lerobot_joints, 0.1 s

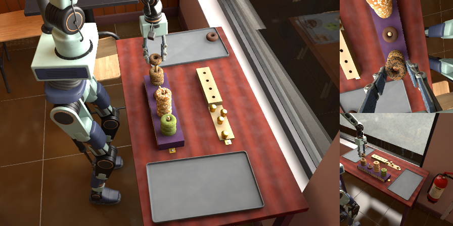R joints -48 14 -56 135 18 39 58, 350 -23 184, 0 0 -100, -98 -19 0, 51. Torso joints 436. Base. Camera 383 -1104 1113, 1 64 -76, 100 -3 -1
{"j1.pos": -48.2, "j2.pos": 13.6, "j3.pos": -56.3, "j4.pos": 134.9, "j5.pos": 17.9, "j6.pos": 39.1, "j7.pos": 57.9, "grip.pos": 37, "t1.pos": 435.7, "forward.pos": 0.0, "left.pos": 0.0, "turn_left.pos": 0.0}

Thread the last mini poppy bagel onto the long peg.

{"j1.pos": -44.9, "j2.pos": 17.2, "j3.pos": -53.3, "j4.pos": 135.7, "j5.pos": 23.3, "j6.pos": 36.3, "j7.pos": 53.0, "grip.pos": 36, "t1.pos": 435.6, "forward.pos": 0.0, "left.pos": -0.2, "turn_left.pos": 0.0}
